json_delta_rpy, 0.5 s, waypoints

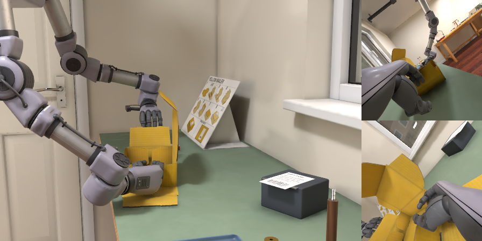R 375 -79 866, 5 100 -3, 99 -6 -12, 6, tips 19 31 124, 22 59 124, 5 43 74, -11 40 66, -27 38 59. L 368 262 885, 2 -50 -87, -2 87 -50, 46, tips 15 -16 124, 23 -77 126, 5 -77 125, -14 -78 121, -35 -78 109. Base. Camera 366 -1242 1180, 8 98 -16, 100 -9 -1

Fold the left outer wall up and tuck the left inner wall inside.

{"right": {"position": {"x": -2.2, "y": 0.4, "z": -4.6}, "rotation": {"roll": 0.0, "pitch": 0.7, "yaw": 0.2}, "grip": 0.24, "thumb": {"thumb_x": -9.5, "thumb_y": -9.9, "thumb_z": 1.2}, "index": {"index_x": 1.1, "index_y": 15.6, "index_z": 2.6}, "middle": {"middle_x": 0.0, "middle_y": 0.1, "middle_z": -0.1}, "ring": {"ring_x": 0.0, "ring_y": 0.0, "ring_z": 0.4}, "little": {"little_x": 0.0, "little_y": 0.0, "little_z": -0.1}}, "left": {"position": {"x": -2.1, "y": -74.0, "z": 27.8}, "rotation": {"roll": -2.2, "pitch": -0.1, "yaw": 0.2}, "thumb": {"thumb_x": 0.1, "thumb_y": 0.8, "thumb_z": -0.1}, "index": {"index_x": 0.2, "index_y": -0.2, "index_z": 0.0}, "middle": {"middle_x": 0.0, "middle_y": -0.2, "middle_z": 0.0}, "ring": {"ring_x": 0.0, "ring_y": -0.2, "ring_z": 0.0}, "little": {"little_x": -0.3, "little_y": -0.1, "little_z": -0.3}}, "base": {"forward": 0.1, "left": 0.0, "turn_left": 0.0}}
